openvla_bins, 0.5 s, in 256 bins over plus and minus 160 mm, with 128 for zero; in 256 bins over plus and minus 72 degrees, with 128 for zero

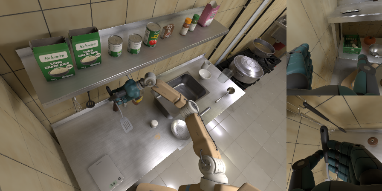R -182 15 1046, -84 42 34, 34 -10 94, 12, tips 0 -48 181, 43 -10 168, 14 -10 168, -14 -10 168, -43 -10 168. L 3 979 937, -79 -28 55, 61 -49 63, 156, tips 0 97 180, 43 -93 183, 14 -93 183, -14 -93 183, -43 -93 183. Camera 2130, 18 -55 -81

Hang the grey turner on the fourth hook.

112 69 104 133 120 128 0 128 128 128 128 128 128 128 128 128 128 128 128 128 128 128 128 128 128 128 128 128 255 128 128 128 128 128 128 128 128 128 128 128 128 128 128 128
